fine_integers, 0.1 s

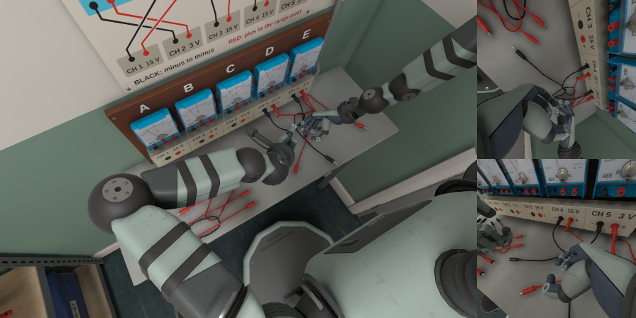R 394 -149 81, -33 74 -59, 91 9 -40, 11, tips 14 23 91, 14 57 92, 5 37 62, -9 34 56. L 412 -84 166, 48 -88 -6, -2 -8 100, 11, tips 14 -23 90, 15 -56 91, 5 -36 63, -9 -34 55. Base. Camera 195 201 762, 33 -18 -93, -49 -87 -1
39362,-14918,8093,-16451,-14971,-3510,1135,1426,2286,9068,1447,5671,9172,526,3691,6207,-865,3358,5553,41175,-8353,16623,16060,3656,4197,1080,1430,-2275,9033,1454,-5617,9128,518,-3614,6269,-873,-3397,5537,0,0,0

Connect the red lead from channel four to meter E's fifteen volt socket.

38218,-13987,7100,-15049,-17502,-3416,1147,1434,2297,9071,1410,5637,9154,526,3702,6134,-868,3375,5486,41187,-8351,16620,16048,3657,4193,1095,1432,-2267,9035,1450,-5628,9133,514,-3615,6279,-888,-3396,5557,-4,-1,1
